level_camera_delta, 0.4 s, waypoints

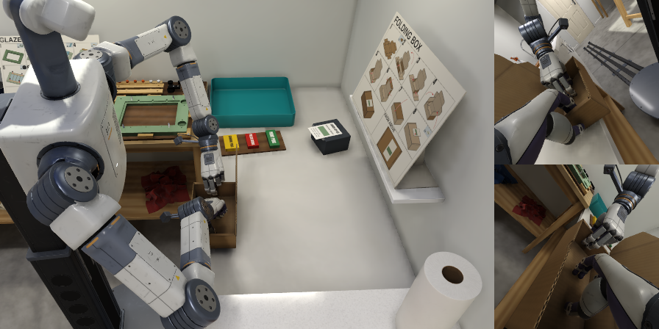R -97 1035 821, 26 96 3, 4 -4 100, 54, tips 13 11 125, 24 79 125, 6 79 125, -10 40 66, -21 39 59. L -112 1021 959, 17 98 -13, -6 15 99, 5, tips 15 -37 124, 23 -57 124, 6 -57 124, -11 -44 55, -22 -42 50. Base. Camera 1854, 1 68 73, 100 -1 0

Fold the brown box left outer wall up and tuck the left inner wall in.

R522503496497500500504t503497500i501502500m500500500r499500500l500500500 L519503501500500500495t501488496i500503500m500505498r500501501l500500500 B500500500
